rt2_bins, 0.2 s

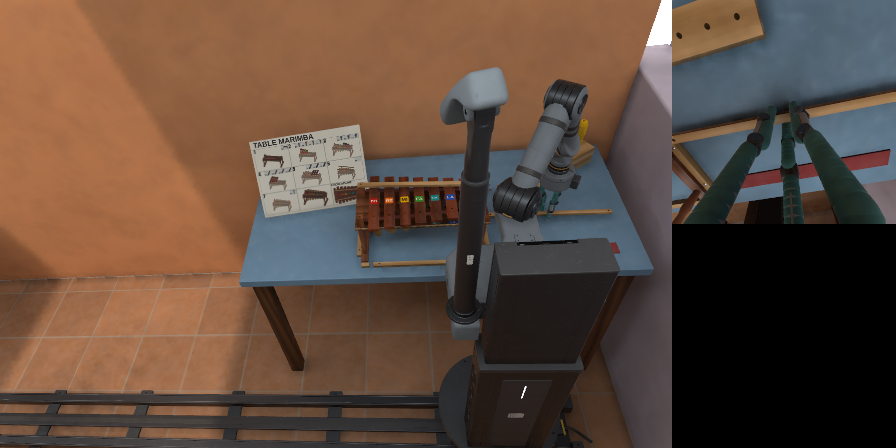R 466 -188 27, 1 0 -100, 47 -88 1, 24. Base. Camera -740 295 1329, 67 15 -73, 6 -99 -15

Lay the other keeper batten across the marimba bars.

0 141 146 153 127 125 119 255 128 128 128
